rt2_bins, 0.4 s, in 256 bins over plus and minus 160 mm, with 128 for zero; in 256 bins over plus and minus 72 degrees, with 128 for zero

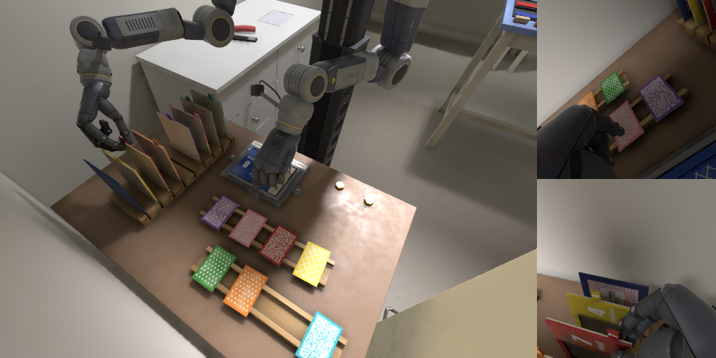R 625 -150 149, -10 58 -81, 99 11 -5, 4, tips 15 37 124, 24 56 126, 7 56 126, -10 40 66, -22 39 59. L 447 145 78, 0 1 -100, -99 -11 0, 66, tips 15 9 124, 15 -100 125, 6 -43 74, -10 -40 66, -21 -39 59. Base. Camera 742 383 571, -48 -38 -79, -63 77 1

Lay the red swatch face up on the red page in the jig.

0 128 128 128 128 128 128 255 129 138 124 127 124 126 127 124 125 128 128 126 129 128 126 184 195 124 127 128 128 80 128 128 128 128 128 128 128 128 128 128 128 128 128 128 128 128 128 128
